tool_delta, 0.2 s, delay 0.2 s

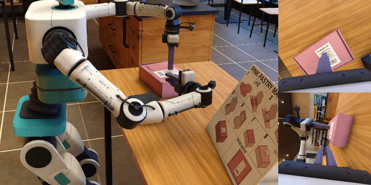R 135 582 1393, -41 9 91, 4 100 -8, 12. L 158 607 1582, 0 100 0, 0 0 -100, 0. Base. Camera 1511, 1 43 90, 100 -1 0

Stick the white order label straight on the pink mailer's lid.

R486492461500499500500 L484507513500500500500 B500500500
